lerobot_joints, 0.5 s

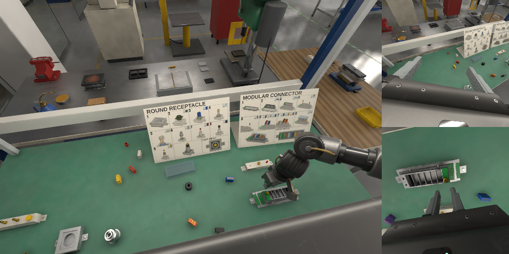R joints 25 62 -59 114 -72 -35 124, 306 -396 101, 0 0 -100, -7 100 0, 25. L joints 69 130 -90 131 -12 23 -113, 307 508 474, 77 -41 -49, -53 -84 -13, 110. Torso joints 940. Base. Head -11 52. Camera 124 -14 829, 61 -12 -79, -19 -98 0
{"right_j1.pos": 25.4, "right_j2.pos": 61.9, "right_j3.pos": -59.4, "right_j4.pos": 114.1, "right_j5.pos": -71.8, "right_j6.pos": -35.4, "right_j7.pos": 124.1, "right_grip.pos": 23, "left_j1.pos": 69.2, "left_j2.pos": 130.0, "left_j3.pos": -90.4, "left_j4.pos": 131.5, "left_j5.pos": -11.6, "left_j6.pos": 22.7, "left_j7.pos": -113.2, "left_grip.pos": 100, "t1.pos": 939.9, "forward.pos": 0.0, "left.pos": 0.0, "turn_left.pos": 0.0, "pan.pos": -10.9, "tilt.pos": 51.9}

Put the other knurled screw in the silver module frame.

{"right_j1.pos": 30.8, "right_j2.pos": 60.6, "right_j3.pos": -61.6, "right_j4.pos": 108.8, "right_j5.pos": -72.4, "right_j6.pos": -32.0, "right_j7.pos": 70.0, "right_grip.pos": 36, "left_j1.pos": 69.2, "left_j2.pos": 129.9, "left_j3.pos": -90.3, "left_j4.pos": 131.5, "left_j5.pos": -11.7, "left_j6.pos": 22.7, "left_j7.pos": -113.2, "left_grip.pos": 100, "t1.pos": 939.8, "forward.pos": 0.0, "left.pos": 0.0, "turn_left.pos": 0.0, "pan.pos": -10.9, "tilt.pos": 51.9}
